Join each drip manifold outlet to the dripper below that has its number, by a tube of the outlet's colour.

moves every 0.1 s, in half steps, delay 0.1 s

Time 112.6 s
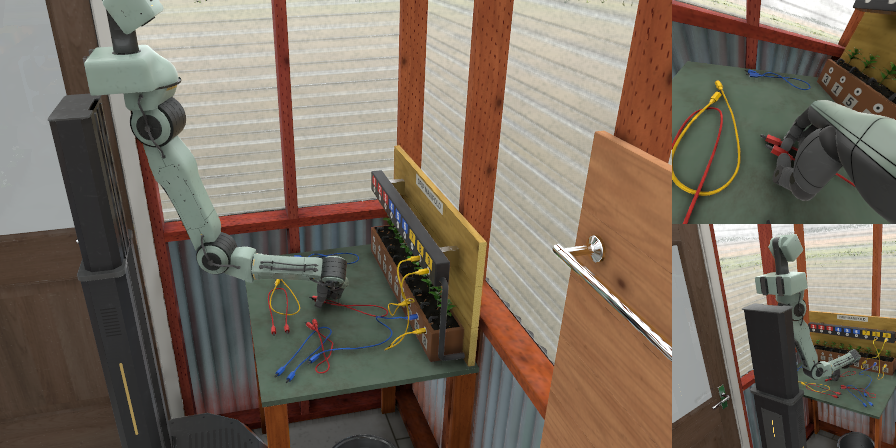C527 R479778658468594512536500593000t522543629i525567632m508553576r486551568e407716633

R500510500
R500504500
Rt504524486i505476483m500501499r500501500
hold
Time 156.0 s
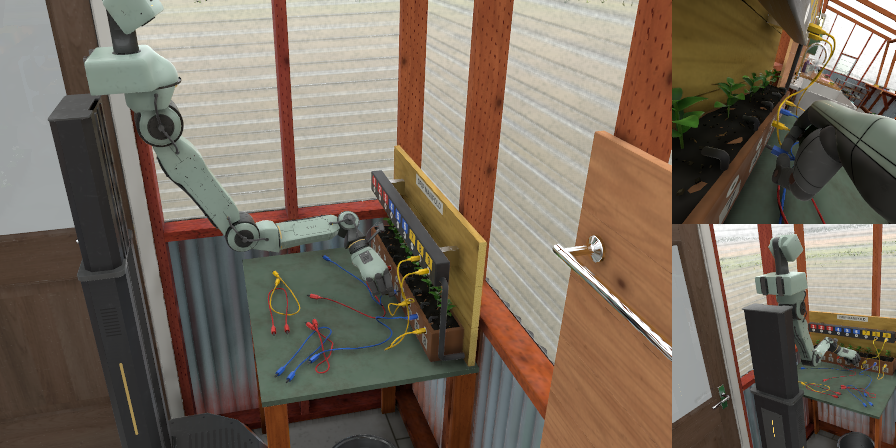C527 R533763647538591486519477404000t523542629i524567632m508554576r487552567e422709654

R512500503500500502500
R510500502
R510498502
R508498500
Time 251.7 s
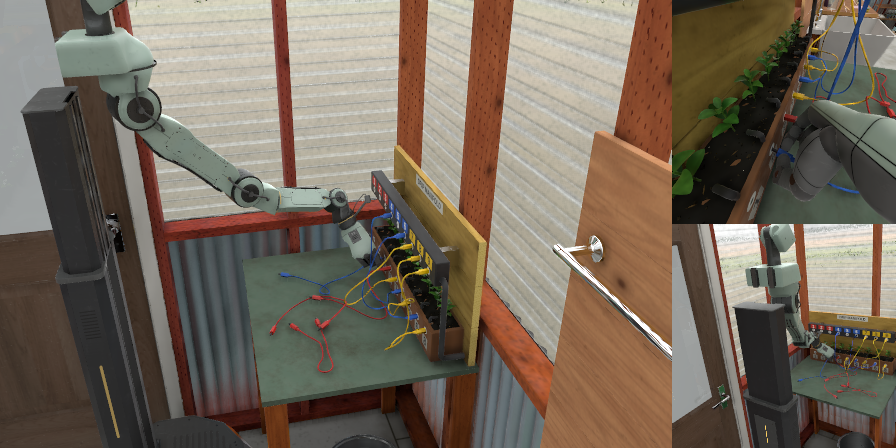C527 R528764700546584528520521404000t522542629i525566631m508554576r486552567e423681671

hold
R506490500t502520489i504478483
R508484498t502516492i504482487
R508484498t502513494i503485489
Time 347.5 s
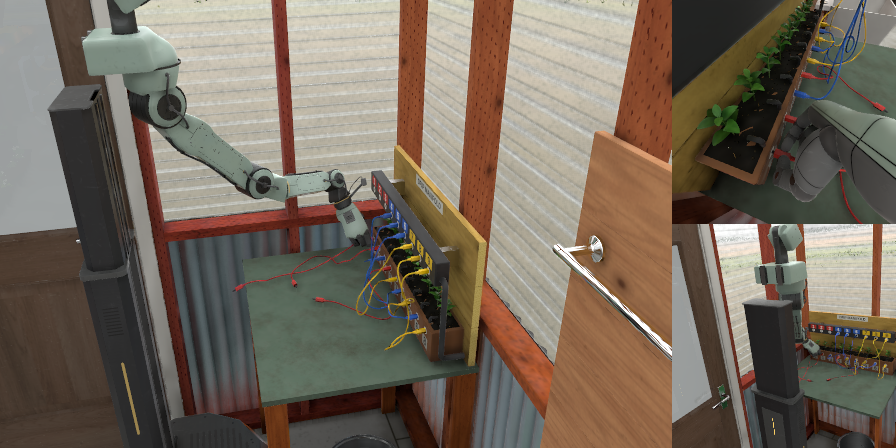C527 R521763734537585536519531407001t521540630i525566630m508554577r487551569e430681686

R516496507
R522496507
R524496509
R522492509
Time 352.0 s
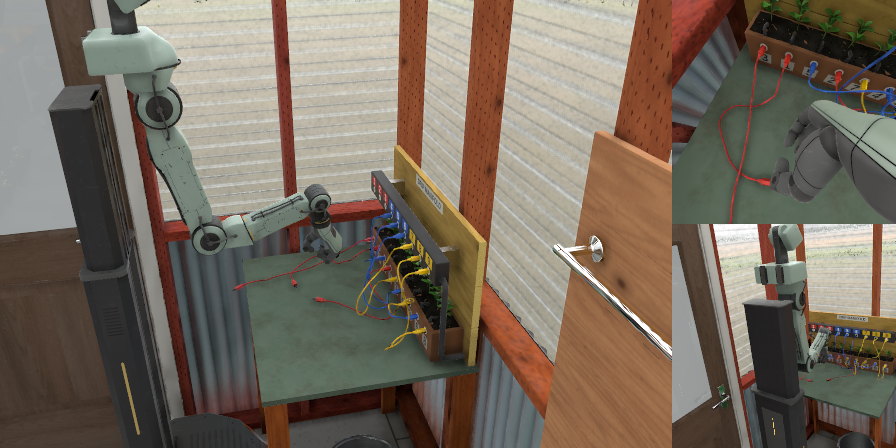C527 R473753690445580523584553515011t522535629i523578630m508552589r487548579e399706644

R484520447523446487500
R492524450521446483500
R496528452519448481500
R502530452517448479500
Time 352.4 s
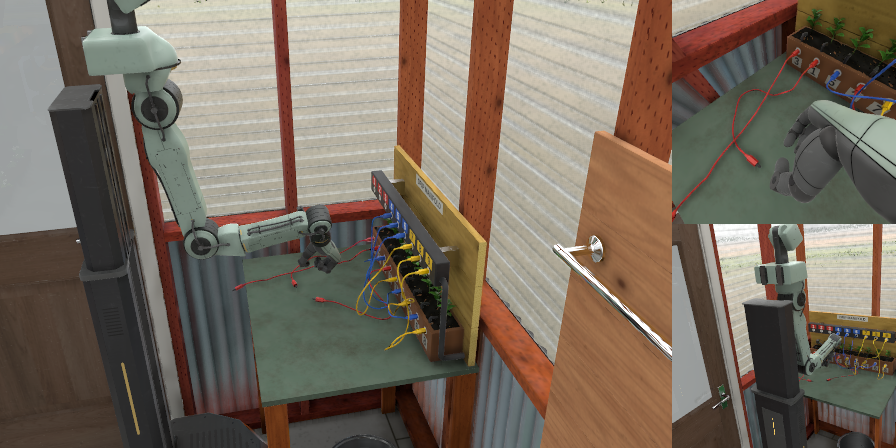C527 R470757678447583514573537557011t522535629i523578630m508552589r487548579e395707640

R510532452517448479500
R520532453517450477500
R526532455517450477500
R526528459517454479500
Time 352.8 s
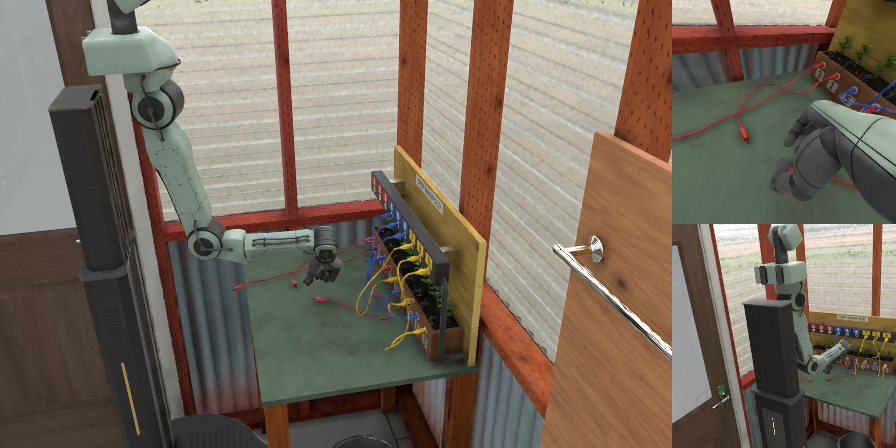C527 R474766666459591507546514588011t522535629i523578630m508552589r487548579e402705637

R528524463515462483500
R525520471511470488500
R521516481508478492500
R513512489506488496500
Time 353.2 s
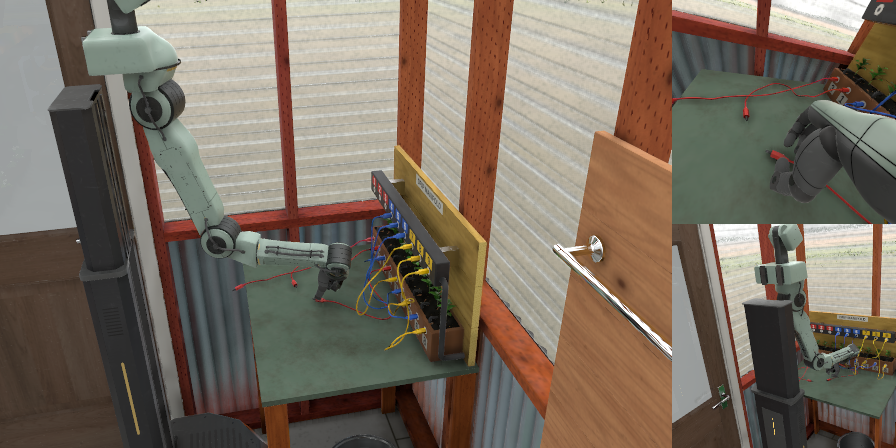C527 R480771660466594507524501597011t522535629i523578630m508552589r487548579e413702634

R504510496
hold
R500502500
hold
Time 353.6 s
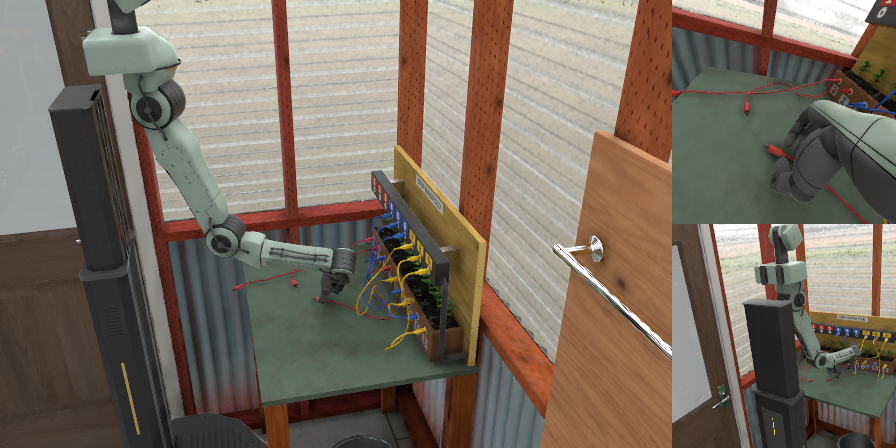C527 R481772659466594508522500597011t522535629i523578630m508552589r487548579e414702634

R500500500
hold
hold
R498506510500502500500
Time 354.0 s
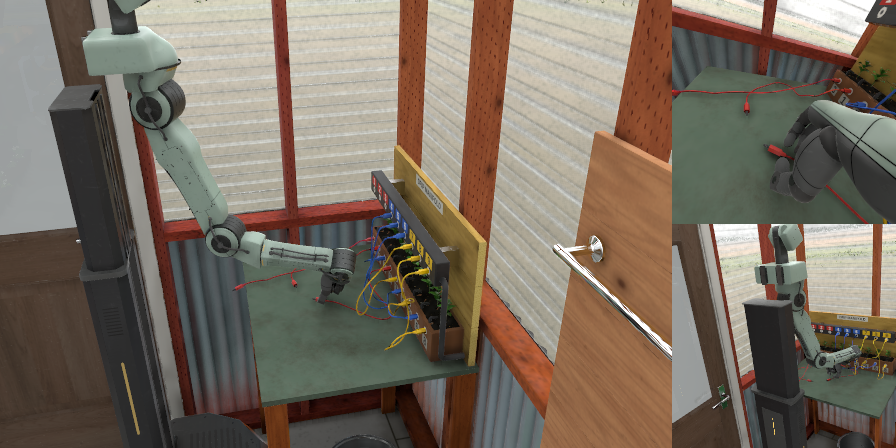C527 R481772659467594508523500597011t522535629i523578630m508552589r487548579e414702634

R495514520500504500500
R495522524500504500500
R495526520500506500500
R497526512
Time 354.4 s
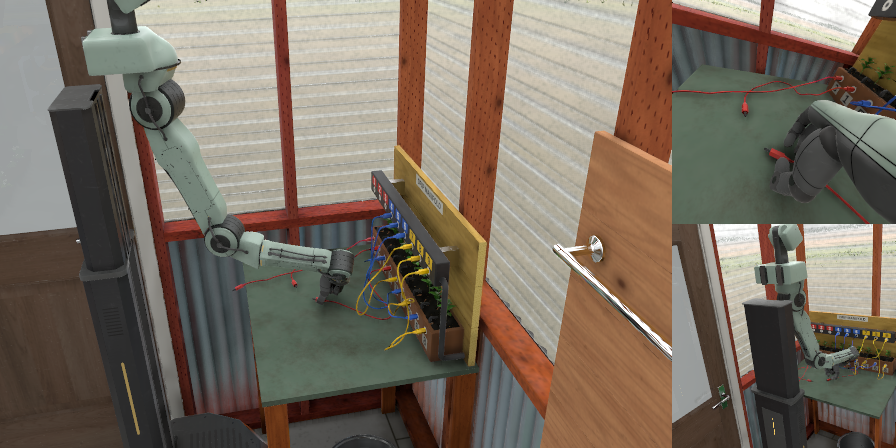C527 R480776664466594509526500597011t522535629i523578630m508552589r487548579e413702635

R498524506
R500518502500502498500
R500512500
R500506500
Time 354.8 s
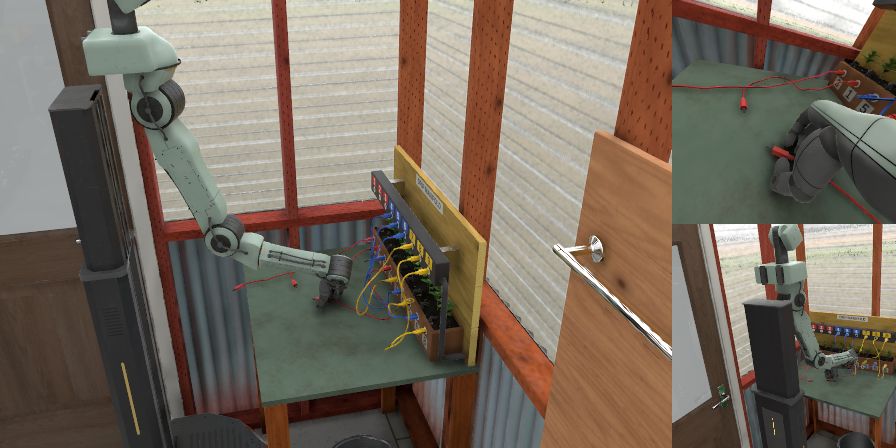C527 R479780664467594509527500596011t522535629i523578630m508552589r487548579e413702635

hold
R500502500
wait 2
R500500500t499502500i500497500
R500496500t500503500i501495500
Rt500503500
R500496500t500503500i500495500
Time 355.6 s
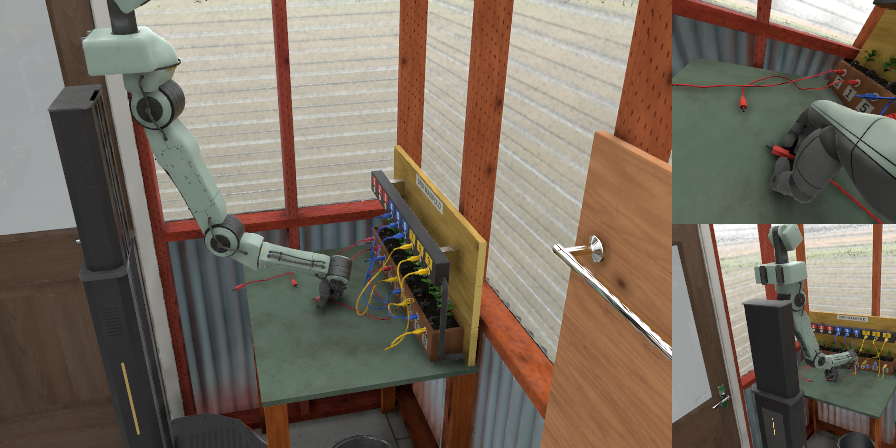C527 R479780664467594509527500596007t522537628i524574630m508552589r487548579e413702635

Ri500496500
R500498500t500502500i501496500
Rt500502500i501495500
R500498500t500503500
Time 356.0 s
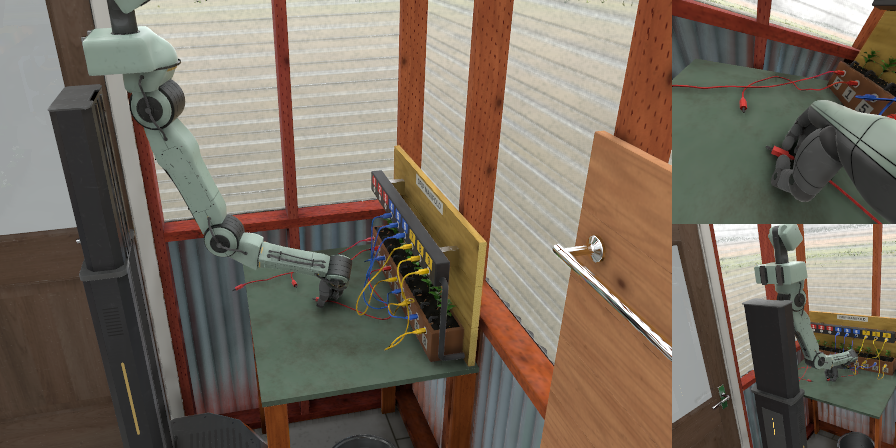C527 R479780664467594509527500596002t522540628i525569630m508552589r487548579e413702635

R500496500t500504500i500495500
R500494500t500504498i500496498
R500490500t501512493i502488492m500500497r500500497
R500486500t503520488i505481486m500500496r500500496
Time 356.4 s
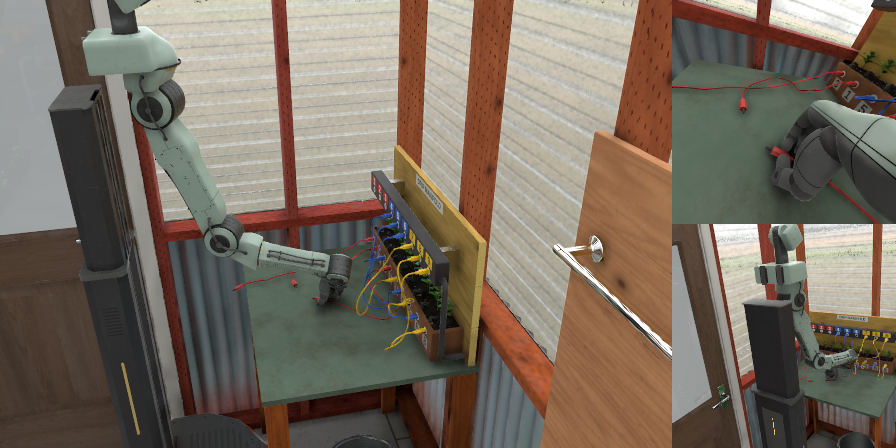C527 R480779664467594509527500596000t522541629i524567632m508552589r487548579e413702635

R500480500t503522487i505479485m500500496
R500480502t503524487i505477485m500500496r500500497
R500486502m500500496r500500497
R498492500i505477484m500500496r500500497
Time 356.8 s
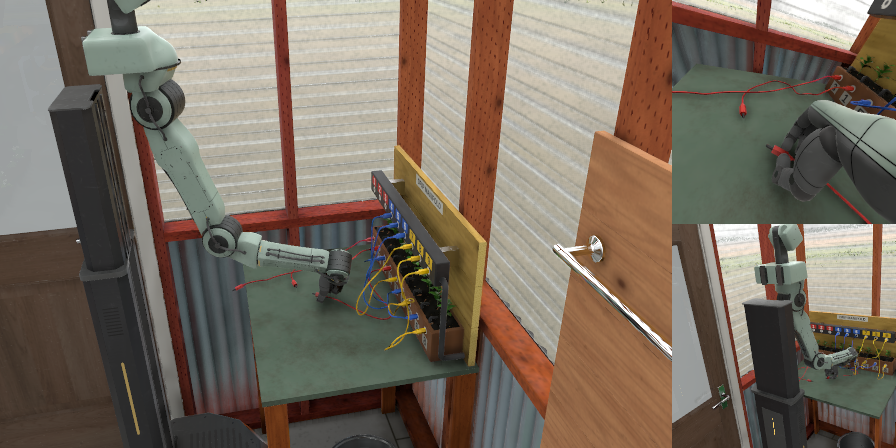C527 R480775665467594509527500596000t523542629i525567632m508552583r487548574e411703635

Rt503523486m500500496r500501497
Ri505477483m500500496r500501497
hold
Rm500501498r500501497
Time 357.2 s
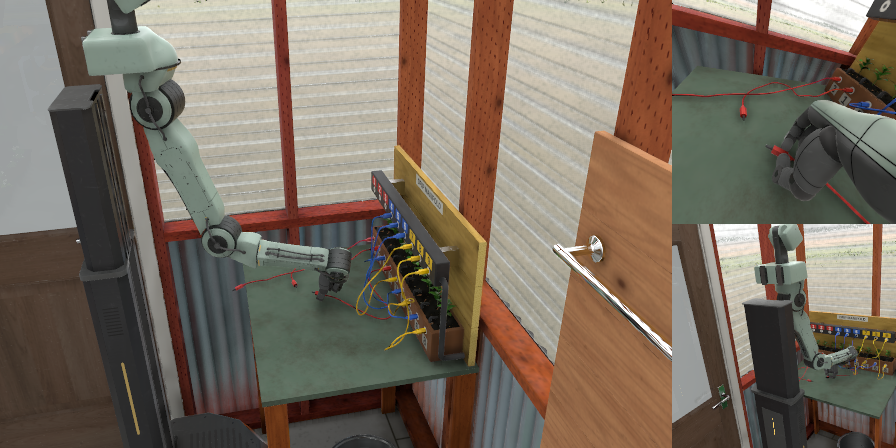C527 R479774664467594509527500596000t523542629i525567632m508552578r487549570e411703635

R500498500
R496486504498504502500
R488474509494512506500m500501499r499502499
R477470519487520511500
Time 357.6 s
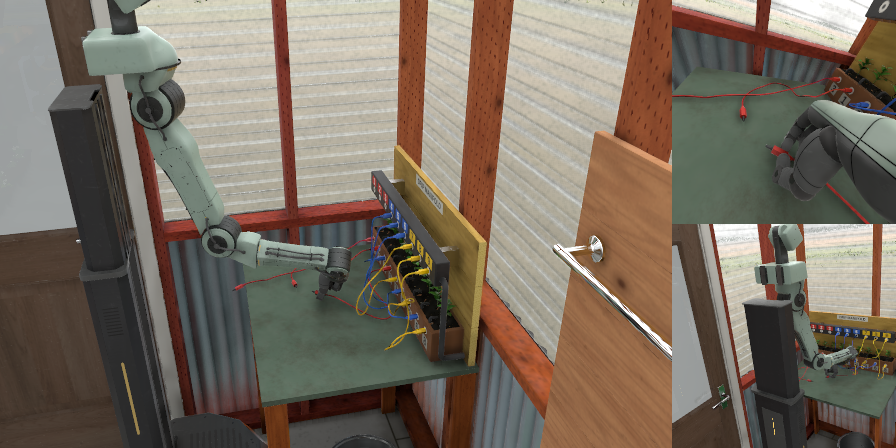C527 R479772665466594509530502595000t523542629i525567632m508553577r487550568e408704636

R471468527483528517500
R472466535477536521500
R476464541473542523500
R484464543471544521500
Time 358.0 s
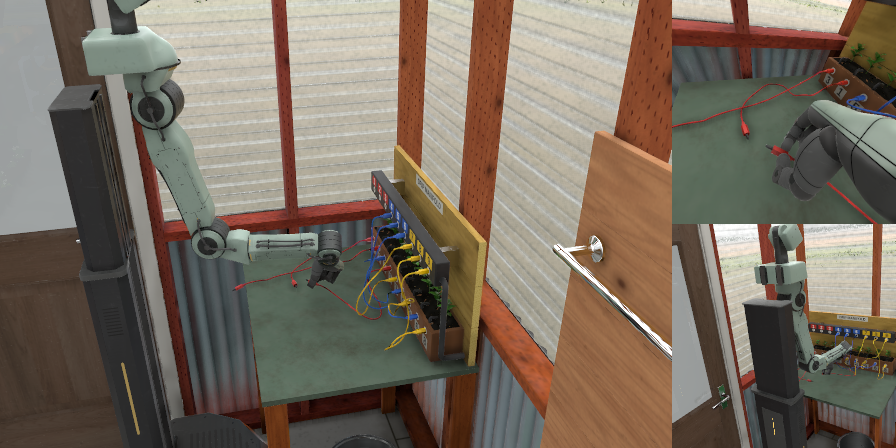C527 R472765671456590504550521584000t523542629i525567632m508554576r486552567e400706639

R492464544469544521500
R502462544467546518500
R512462547467550512500
R518460549468554508500
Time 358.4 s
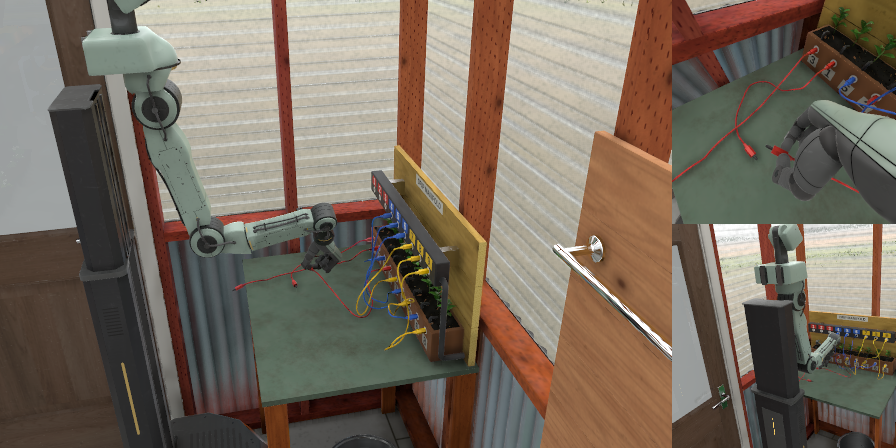C527 R471756681444583501570547554000t523542629i525567632m508554576r486552567e401706643

R522460547468556504500
R528458545470556499500
R530458543472558493500
R534458542474558489500
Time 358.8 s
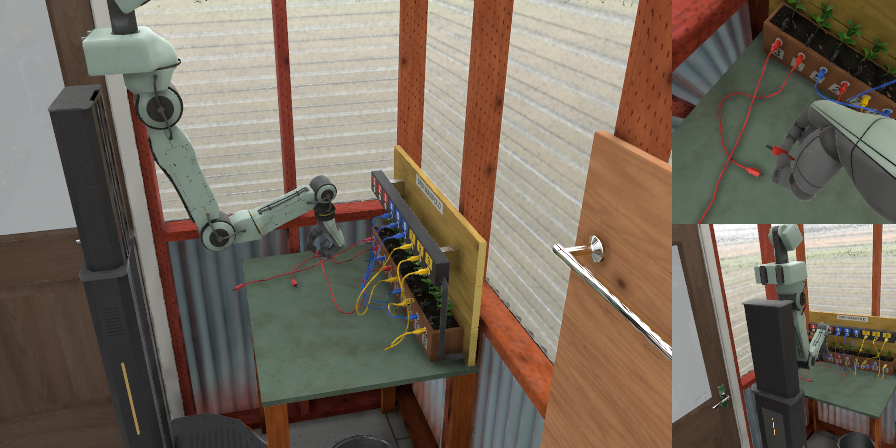C527 R476747691445583505583555507000t523542629i525567632m508554576r486552567e407704650

R534460538477558485500
R536460534481560481500
R539460530485560477500
R541460526487558475500
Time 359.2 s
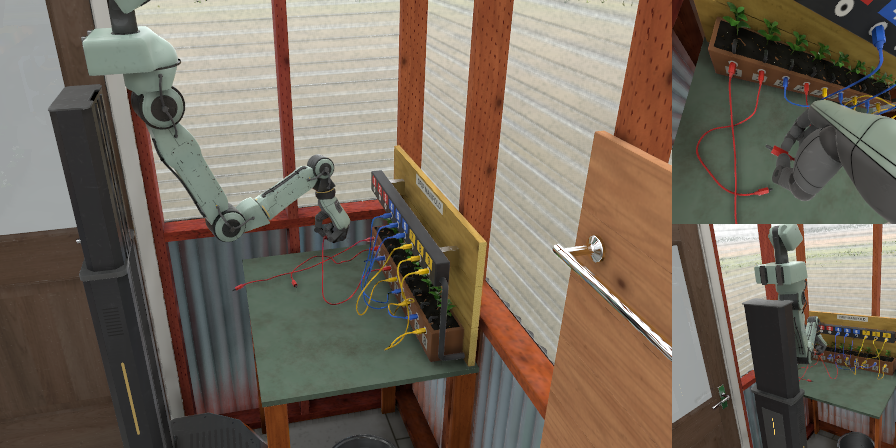C527 R485738700460591513582542460000t523542629i525567632m508554576r486552567e412700659

R543462524489558473500
R547460522493558472500
R549458524495558470500
R553456527498556468500
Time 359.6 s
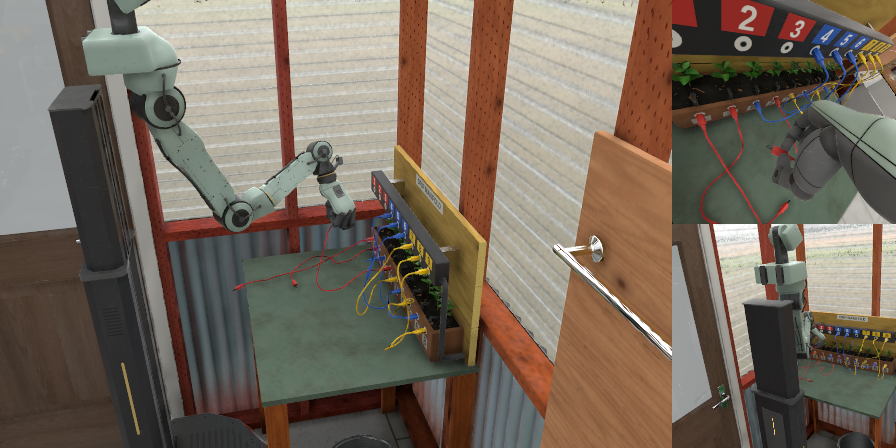C527 R496730705488597519562522425000t523542629i525567632m508554576r486552567e417696667

R557454529500554466500
R555454531502550468500t502523487i505477482
R553456533503542472500
R547464528503530478500
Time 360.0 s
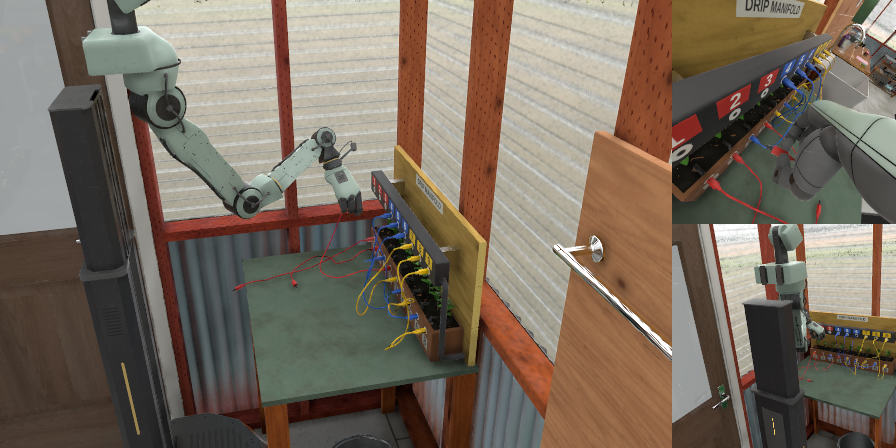C527 R510719712519596518531511406000t523542629i525567632m508554576r486552567e424689677

R537476520503518486500
R524486511502510492500
R514494505
R506498500
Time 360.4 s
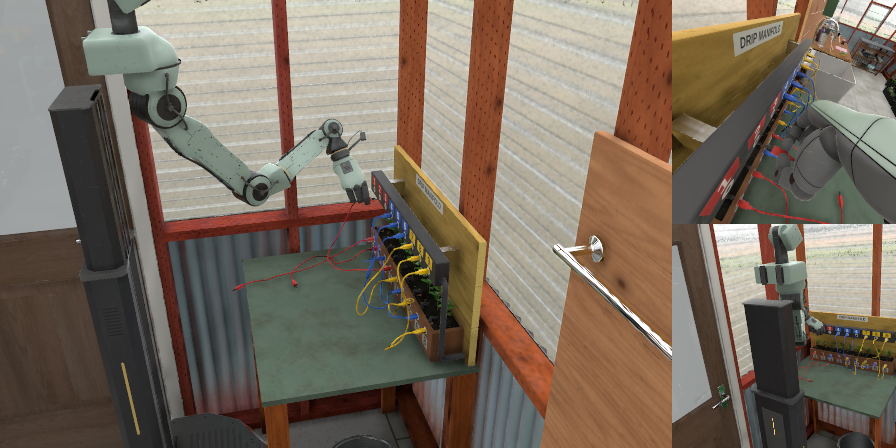C527 R517715716530594516520510403000t523542629i525567632m508554576r486552567e428685681

hold
hold
hold
R506502500500500502500
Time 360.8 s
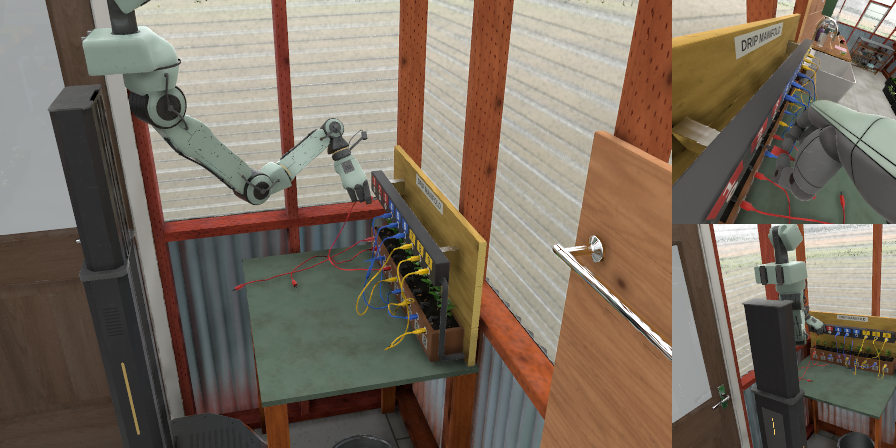C527 R518714716531594516520510403000t523542629i525567632m508554576r486552567e428684681

R510504502500498504500
R512502503
R512500503500500502500
R512500503
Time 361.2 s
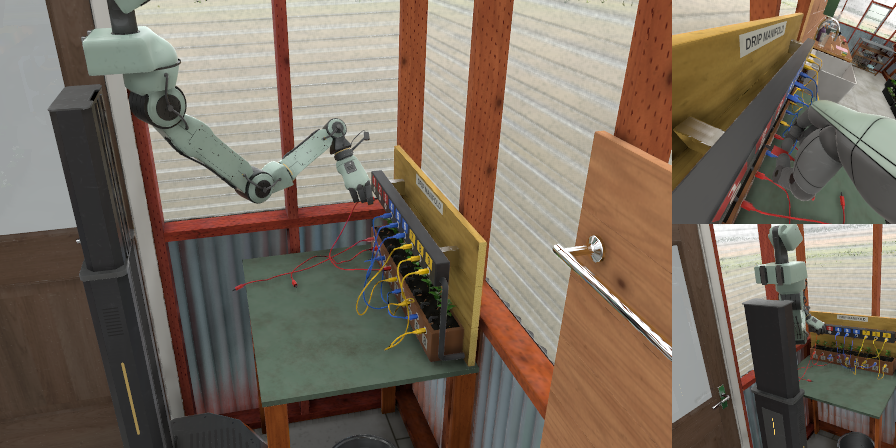C527 R520715716529594516520510403000t523542629i525567632m508554576r486552567e431682682

R510500502
R508498500
R508498500
hold
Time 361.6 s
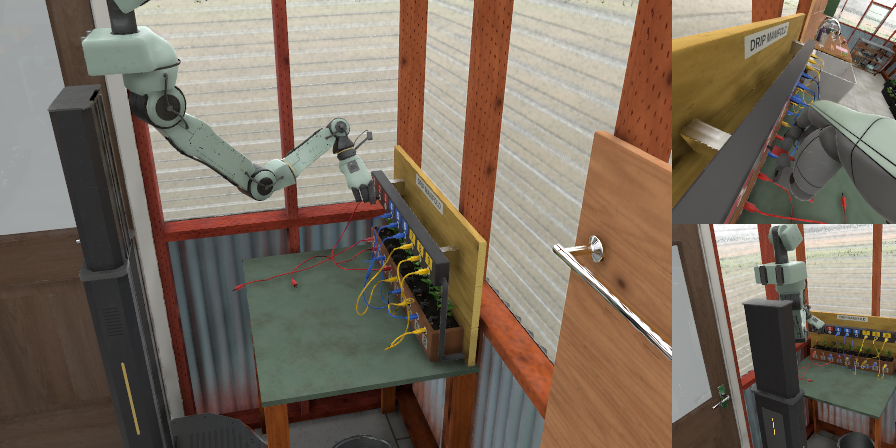C527 R522715716528595516520510403000t522542629i525567632m508554576r486552567e432681683

R506500500
hold
R504498500
hold
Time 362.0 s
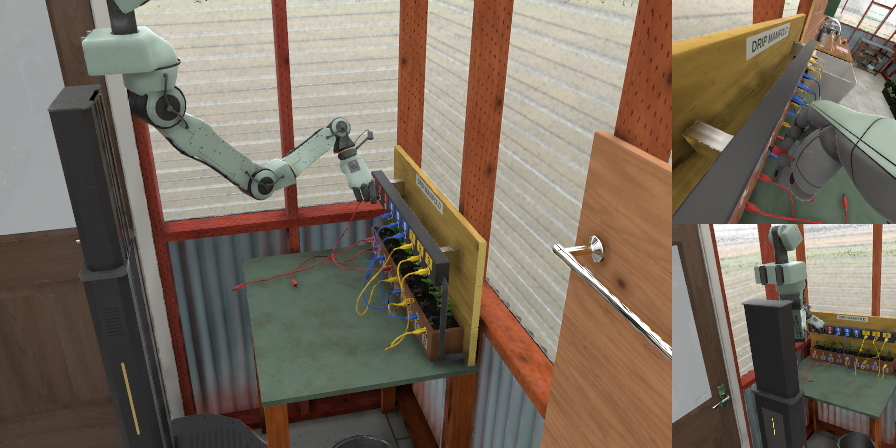C527 R522715717528595516520510403000t522542629i525567632m508554576r486552567e432681683

hold
R506498500
R508496500t502522487i505476481
R512496501
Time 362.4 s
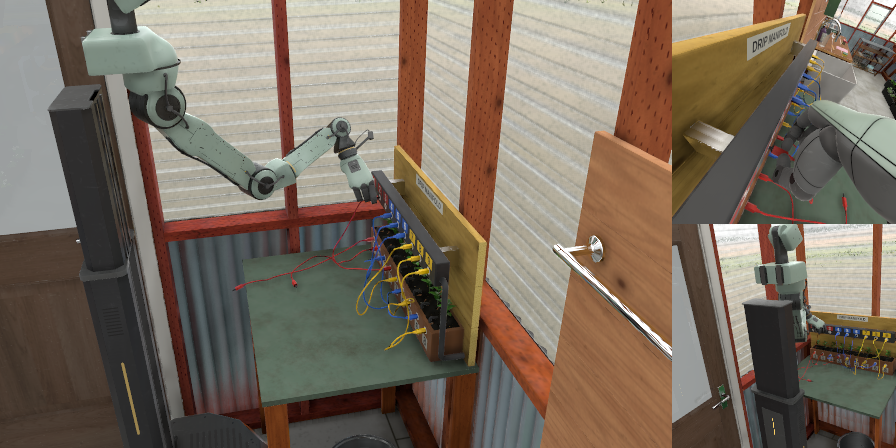C527 R522715717528595516520510403000t522542629i525567632m508554576r486552567e433681683

R514496503
R518496505
R522496505
R524496505
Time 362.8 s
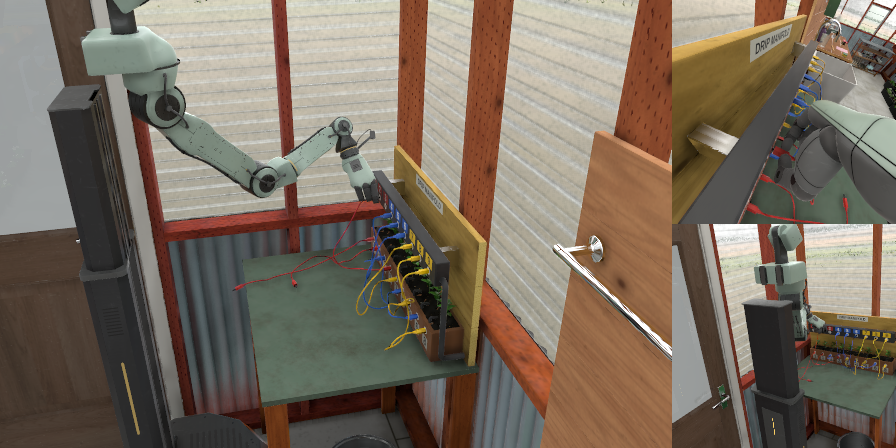C527 R524714717528595516520510403000t520543629i525567632m508554576r486552567e435678684

R522496505
R522496507t507523486i505477483
hold
hold
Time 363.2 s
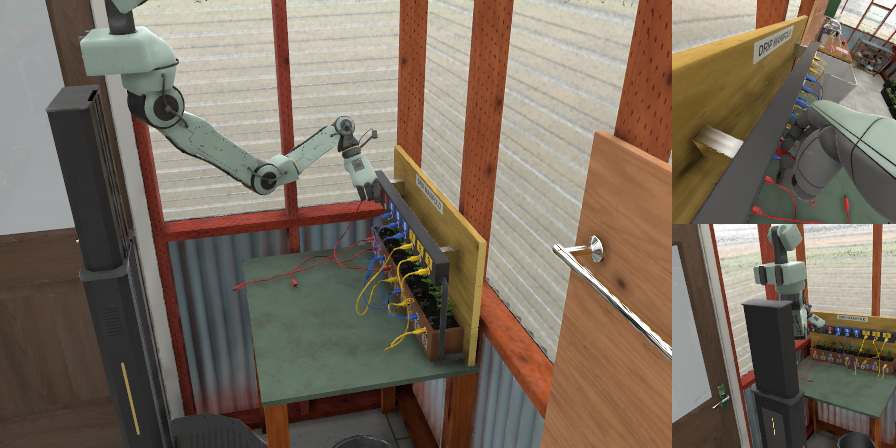C527 R525714717528595516520510403000t518543628i525567632m508554576r486552567e435677685

R520498505
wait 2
R512500503
R506502500
R502502498
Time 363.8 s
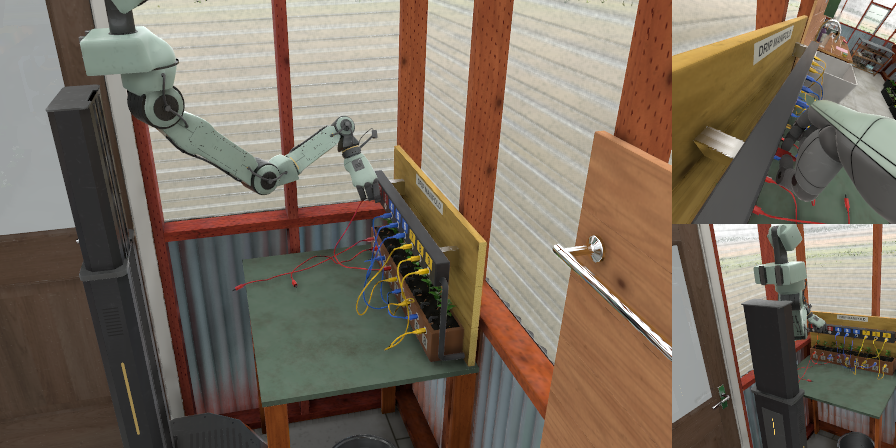C527 R525714717528595516520510403000t518543628i524567632m508554576r486552567e435678684

R498502498
R498502498
R498502498
hold
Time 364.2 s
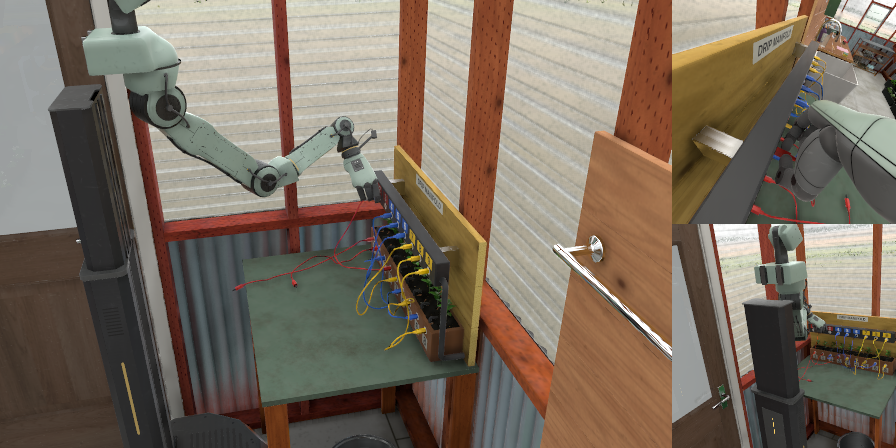C527 R525714717528595516520511403000t519543628i525567632m508554576r486552567e434679684

hold
R500502498t503512494i502487492
R502502498t499500500i500499500
Rt500499500i500501500
hold
Rt500499500i500502500
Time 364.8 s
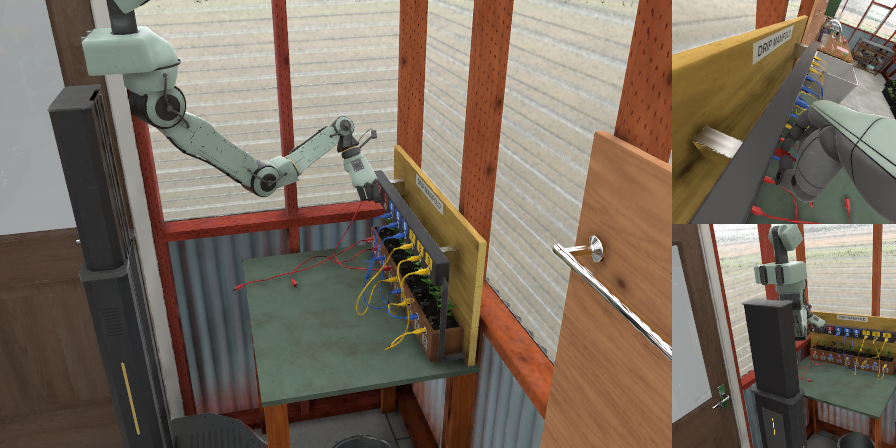C527 R525714717528595516520511403001t518541629i524568632m508554576r486552567e434679684

Rt500499500
R496500500t501495500i500506500m500500501r500500501
R492494498t502491500i499509499m500499506r500498505
R484488495500494502500t503490501i499509498m500498509r500499506
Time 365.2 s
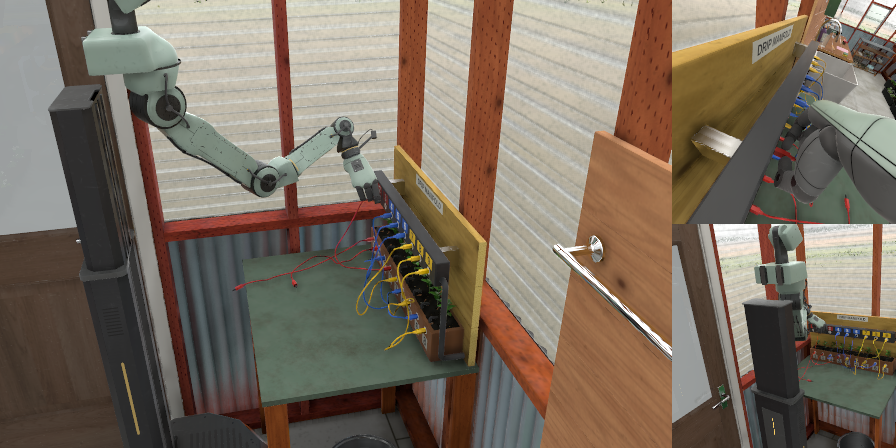C527 R525714717528595516520510403006t519538628i524572632m508554577r486552568e434679684

R476484493500486504500t502496500i499505499m500498509r500499506
R461490484500474508500t502501500i500501500m500500507r501499506
R447498475499460514500t501503500r501498505
R435510467497450518500r500498504
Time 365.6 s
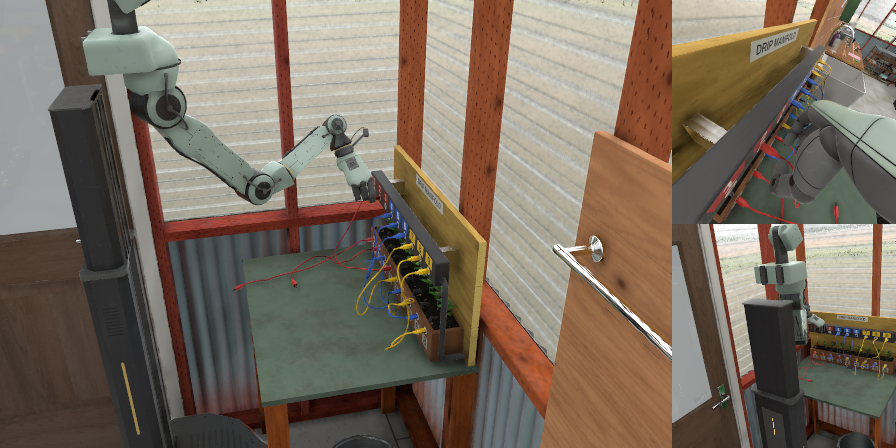C527 R517712715521596520534512407014t522533629i523579631m508552588r486550577e430684680

R428520465497444520500r500499502
R427530467495440522500m499500501
R429534473493440524500
R431538477493440524500m500500501
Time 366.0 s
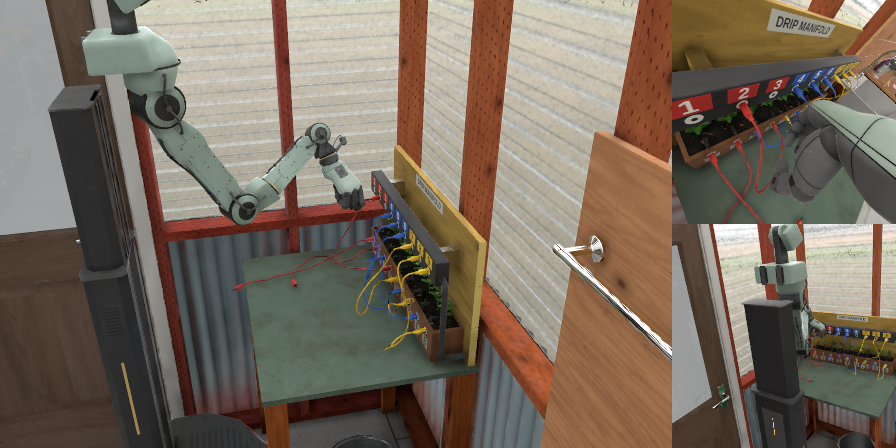C527 R498718707493598519572518433012t522534629i524579631m508553589r487548579e417697667

R433542479493440524500
R435544483495440526500
R437544487497442526500
R438544489497442526500
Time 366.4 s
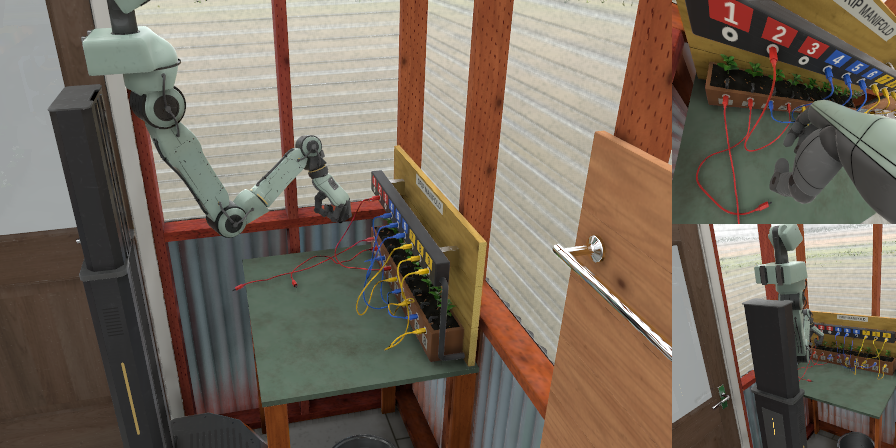C527 R483727702469595506590531471012t522534629i524579631m508553590r487548579e409702659

R438544493499440526500
R440544493503440526500
R442542493505442524500
R444540491509442524500
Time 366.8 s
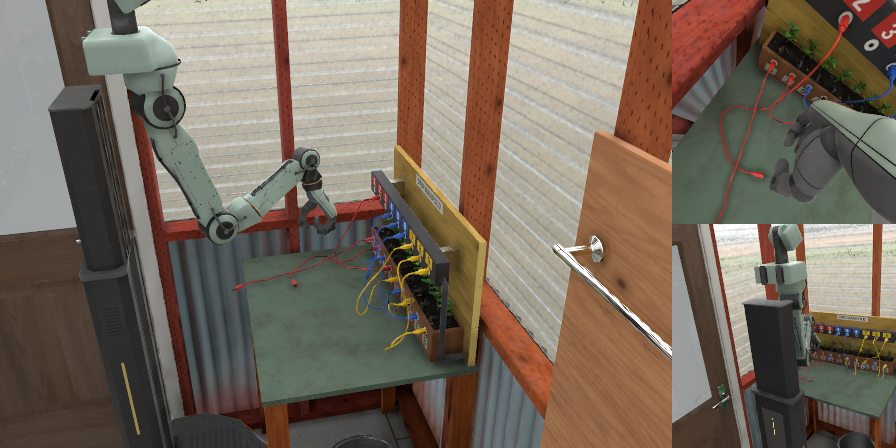C527 R470736700454588491588547508012t522534629i524579631m508553590r487548579e405703655

R444536491511442523500
R442536491513442521500
R442534489517442519500
R443534487521442517500
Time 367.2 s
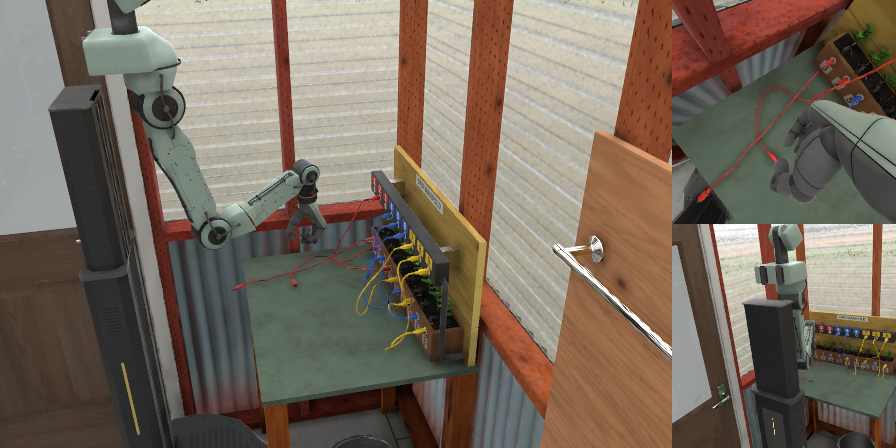C527 R455745697448581474562557553012t522534629i524579631m508553590r487548579e399706650

R441534485525442517500
R439534483527444515500
R437536483529446511500
R435538483534448508500
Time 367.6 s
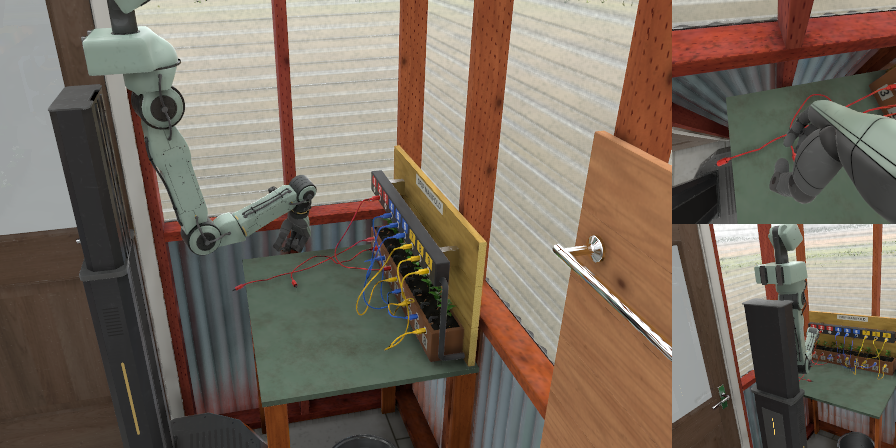C527 R444751694451581468530550581012t522534629i524579631m508553590r487548579e393707646

R431540483538450508500
R423544482542452506500
R419550482544456502500
R421552482540466500500
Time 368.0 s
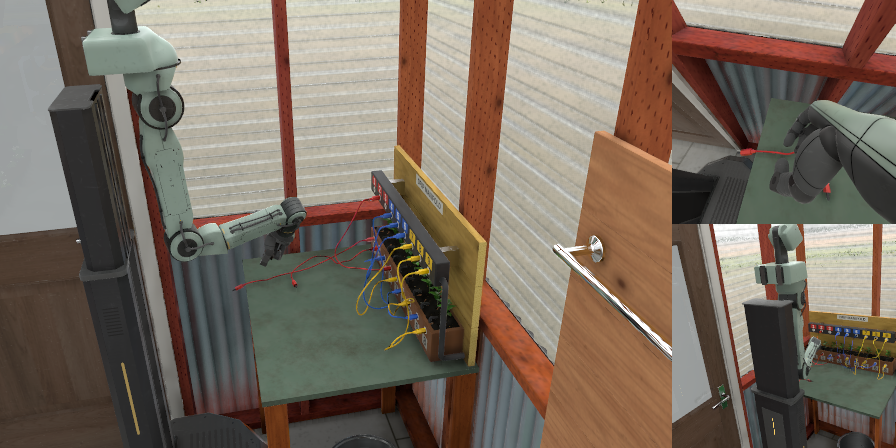C527 R425763690460589479490519598012t522534629i524579631m508553590r487548579e378708637

R429548485532476500500
R447542487522484501500
R466534492514492501500
R482520497506496500500
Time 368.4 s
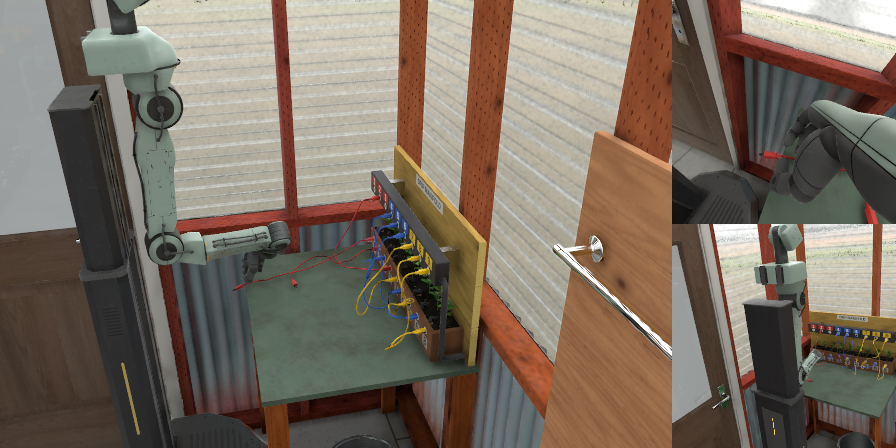C527 R413772688462592490477500597012t522534629i524579631m508553590r487548579e368707633

R494510498
R498506498500500500500
hold
R500500500
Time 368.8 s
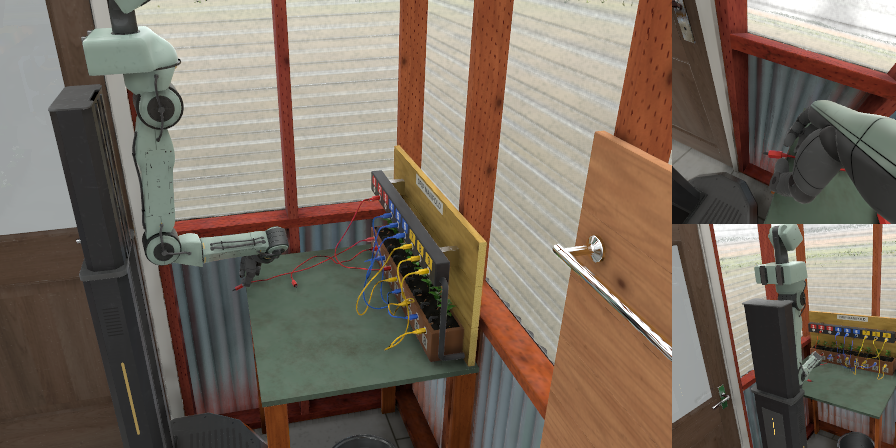C527 R412774688462592491476500597012t522534629i524579631m508553590r487548579e367707633

hold
hold
R494506508
R487516515
R487522515
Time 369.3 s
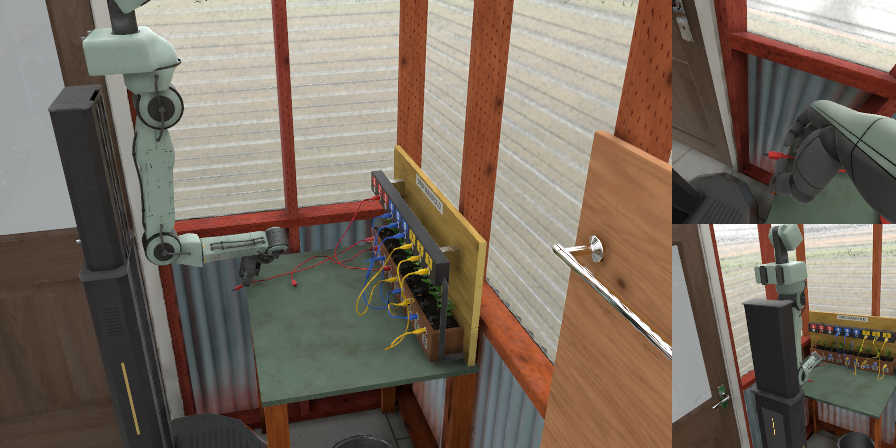C527 R411775690462592491476500597012t522534629i524579631m508553590r487548579e367707633

R489526514
R494528510
R496524506
R498518502
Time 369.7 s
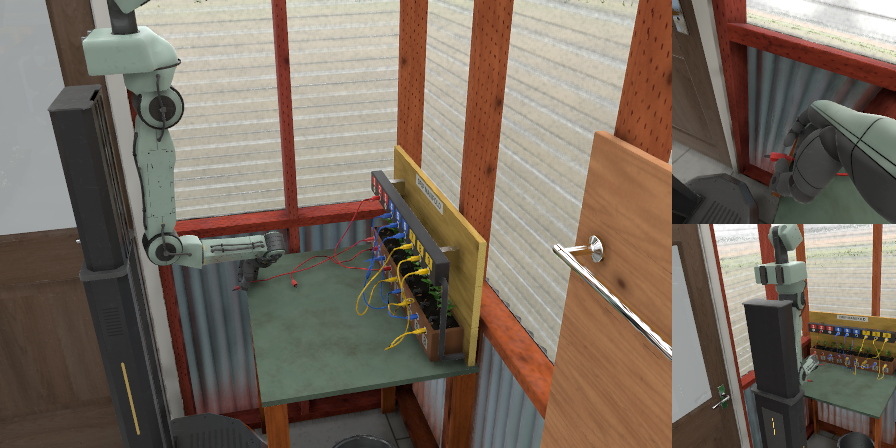C527 R409781692462592490476500597012t522534629i524579631m508553590r487548579e368707633

R500512500
R500506500
hold
R500502500r500500501
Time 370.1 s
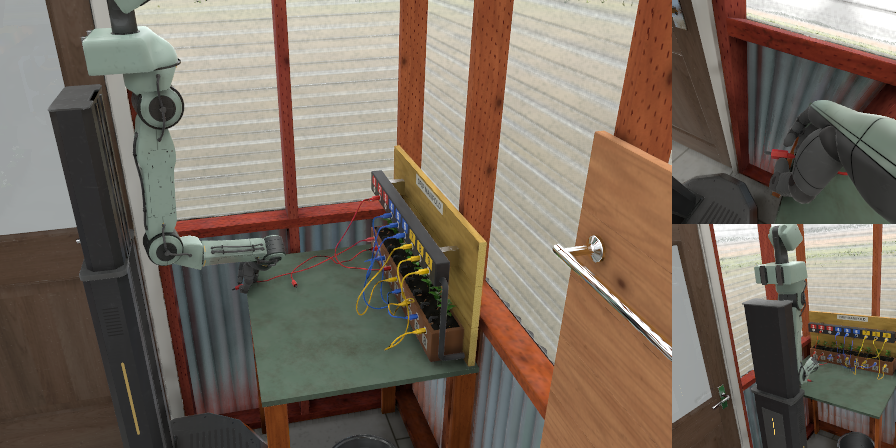C527 R409783692462592491476500597013t522534629i524579631m508553590r487548579e369707633

hold
hold
hold
R500504500t500503500i500496500
Rt500505500i500494500
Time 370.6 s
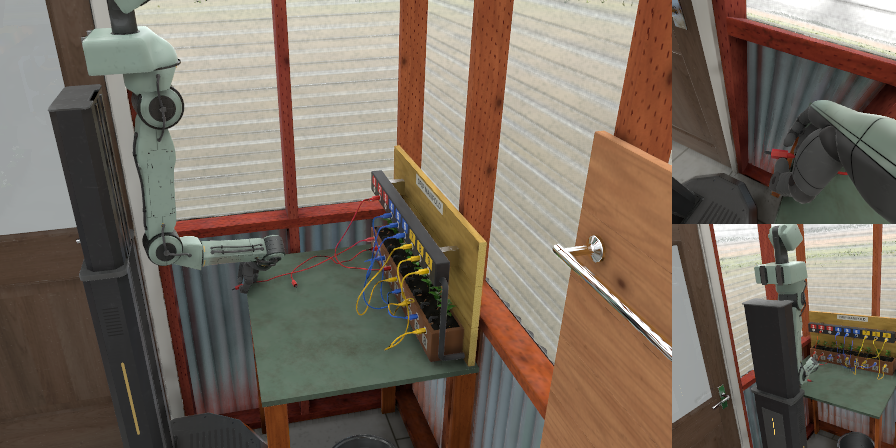C527 R409783692462592491476500597012t522534629i524579631m508553590r487548580e368707633

hold
R500504500i501494500
Ri501494500
Rt499502500i501494500
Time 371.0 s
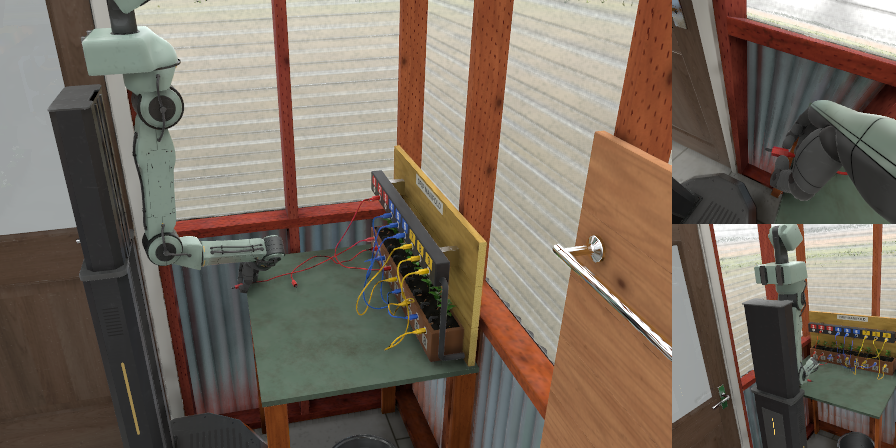C527 R409783692463592491476499597004t523539629i524571631m508553590r487548580e368707633

Rt499502500i500494500
Rt500508496i501491495m500500498r500500499
Rt502518491i504482489m500499496r500500496
Rt503525486i506477484
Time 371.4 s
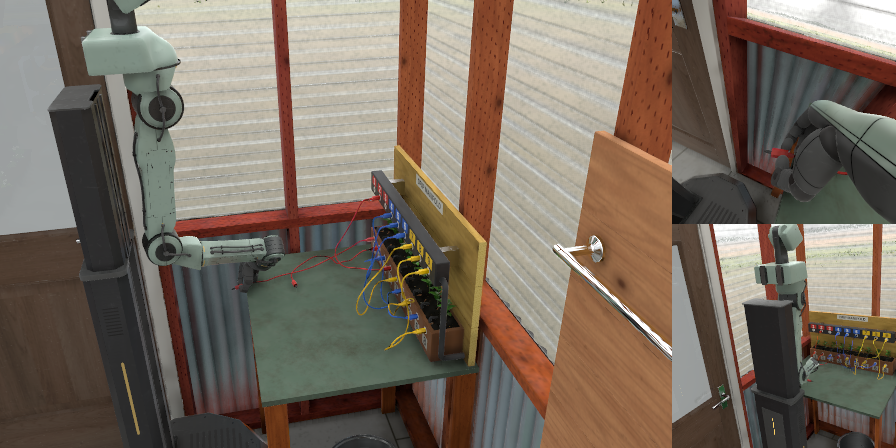C527 R409783692463592492476499597000t523540629i525566631m508553588r486548579e368707633

R502502500i505478485m500500496r500500496
R502498498i505478485m500500496r500500496
R506490500m500500496
R510480502t502522487i504479486m500500496r500501497
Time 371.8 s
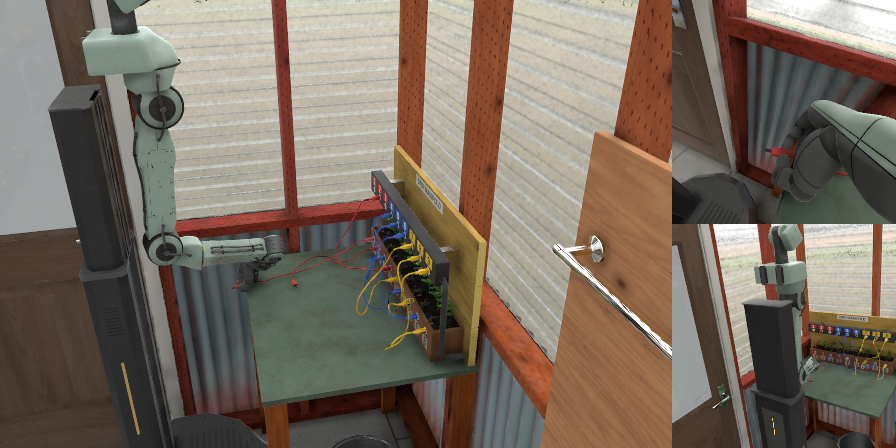C527 R409783692462592491476500597000t523541629i525566631m508552583r486548574e369707633

R510474502t502518490i504483489m500500496r500501497
R510472502t501514493i502486492m500500496r500501497
R510474502t501511495i502489494m500500497r500501497
R508480500m500501497r500501497
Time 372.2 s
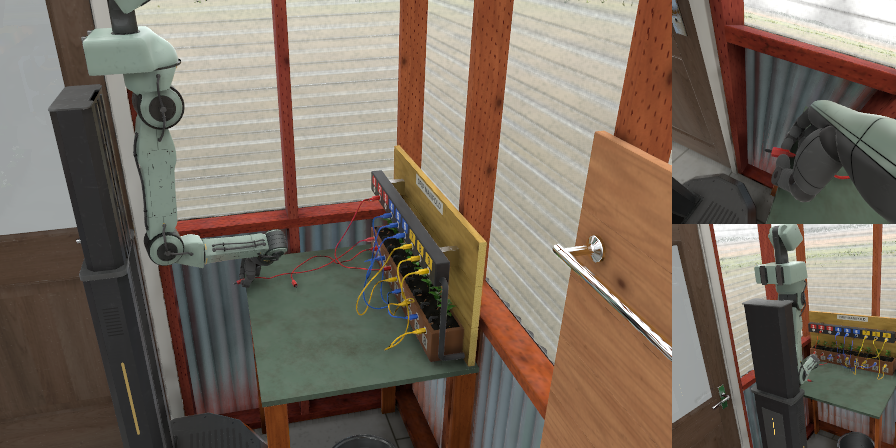C527 R412777692462592491476500597000t522540629i528566631m508552578r486550570e369707633

R506488500r500501498
hold
hold
R500500500
